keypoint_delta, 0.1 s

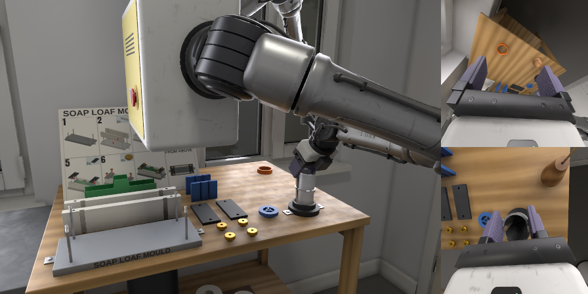R 230 269 823, -27 80 54, 90 1 43, 46. L 277 110 1180, 0 100 0, 68 0 -73, 94. Base. Camera 387, 0 24 97, 100 0 0

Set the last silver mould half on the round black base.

R500500500487500494512500506 B500500500
